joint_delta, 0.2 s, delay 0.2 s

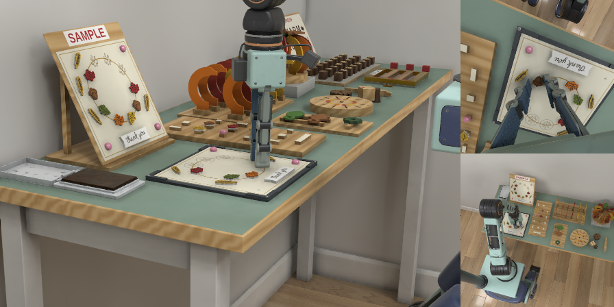R joints -15 32 -8 126 10 23 -37, 411 54 29, 0 0 -100, -58 81 0, 28. Torso joints 334. Base. Camera -104 1221 401, 42 -86 -28, -90 -45 2

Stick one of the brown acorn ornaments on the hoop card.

R413509420472436555577499 B500500500
